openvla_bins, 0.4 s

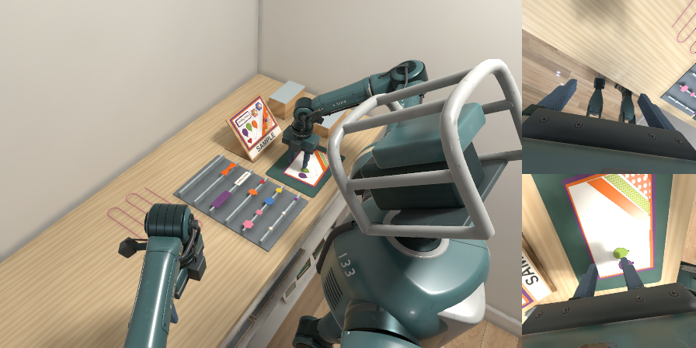R 125 -42 1286, -2 71 70, 85 38 -36, 42. L -147 223 745, -2 70 71, 29 -68 68, 110. Base. Camera 920, 2 -70 -71

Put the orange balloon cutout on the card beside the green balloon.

80 150 91 128 132 132 98 128 128 128 128 128 128 255 128 128 128
